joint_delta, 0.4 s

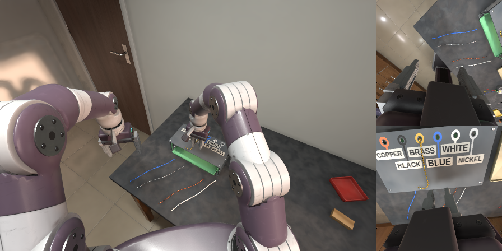R joints -8 39 11 90 0 42 43, 498 -130 973, -3 0 -100, -57 -82 2, 26. L joints -4 9 17 102 0 51 4, 420 162 1101, 0 0 -100, 0 -100 0, 94. Torso joints 760. Base. Camera 22 -12 1635, 67 -11 -74, -16 -99 0

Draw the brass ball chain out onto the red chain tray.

R498585491416501497560500 L500500500501501501499500
